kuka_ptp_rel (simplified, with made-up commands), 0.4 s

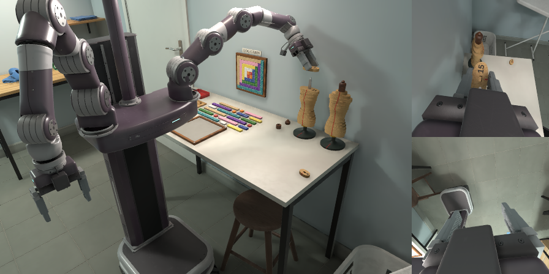R joints 41 17 12 119 0 32 -41, 307 -399 1006, 0 0 -100, 0 -100 0, 94. L joints 78 54 1 54 -134 -73 81, 323 709 1110, 69 -7 -72, -11 -99 0, 36. Torso joints 743. Base. Camera 1003 -499 1514, -67 56 -49, 67 74 -6

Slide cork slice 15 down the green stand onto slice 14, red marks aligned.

R: PTP_REL {A1 -0.08, A2 -0.03, A3 0.00, A4 0.03, A5 -0.04, A6 0.00, A7 0.12}
L: PTP_REL {A1 -0.27, A2 2.93, A3 -1.68, A4 -4.09, A5 -1.88, A6 -1.81, A7 2.63}
L: GRIP(26.0)
